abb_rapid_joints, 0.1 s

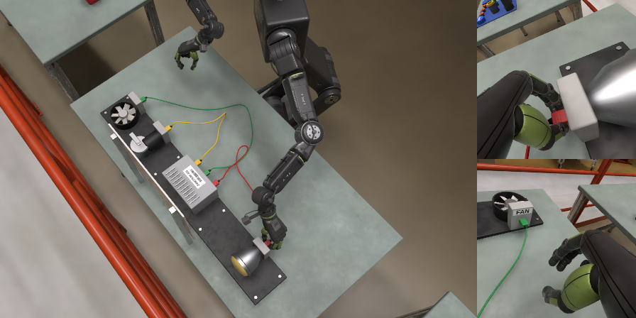R joints 80 9 -87 117 38 -106 125, 418 63 176, 17 27 -95, 93 -35 6, 30, tips 15 24 124, 23 69 125, 6 69 125, -10 40 66, -22 39 60. L joints -27 67 37 61 32 -71 98, 212 841 60, 26 14 -96, 58 -82 3, 13, tips 14 -32 124, 25 -60 126, 10 -61 125, -10 -43 56, -22 -42 51. Torso joints 439. Base. Camera 330 1246 1787, -3 -41 -91, -99 16 -3
T_ROB_R: MoveAbsJ [80.0,9.5,-87.1,117.0,38.3,-105.7,124.7], vmax, fine, tool0;
T_ROB_R: g_MoveTo 29.8;
T_ROB_R: Set_thumb [14.6,24.4,124.0];
T_ROB_R: Set_index [23.2,69.2,125.2];
T_ROB_R: Set_middle [6.4,69.2,125.5];
T_ROB_R: Set_ring [-10.1,40.0,65.8];
T_ROB_R: Set_little [-21.6,38.9,59.7];
T_ROB_L: MoveAbsJ [-26.8,66.8,37.1,61.4,32.3,-71.2,97.7], vmax, fine, tool0;
T_ROB_L: g_MoveTo 13.2;
T_ROB_L: Set_thumb [14.2,-32.2,123.6];
T_ROB_L: Set_index [24.9,-59.6,125.5];
T_ROB_L: Set_middle [10.4,-61.0,124.7];
T_ROB_L: Set_ring [-10.2,-42.7,56.1];
T_ROB_L: Set_little [-22.2,-41.5,50.6];
Set_torso [439.0];
Set_base [0.0,0.0,0.0];

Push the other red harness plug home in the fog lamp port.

T_ROB_R: MoveAbsJ [80.0,9.3,-87.1,116.5,38.3,-105.5,124.5], vmax, fine, tool0;
T_ROB_R: Set_thumb [14.7,24.3,124.0];
T_ROB_R: Set_middle [6.2,68.4,125.6];
T_ROB_R: Set_ring [-10.1,40.0,65.7];
T_ROB_R: Set_little [-21.4,38.8,59.7];
T_ROB_L: MoveAbsJ [-23.8,68.2,33.6,59.5,33.2,-69.6,97.9], vmax, fine, tool0;
T_ROB_L: g_MoveTo 0.4;
T_ROB_L: Set_thumb [20.4,-71.2,103.6];
T_ROB_L: Set_index [20.0,-38.6,116.5];
T_ROB_L: Set_middle [5.4,-42.1,115.7];
T_ROB_L: Set_ring [-10.3,-42.9,56.1];
T_ROB_L: Set_little [-21.9,-41.5,50.4];
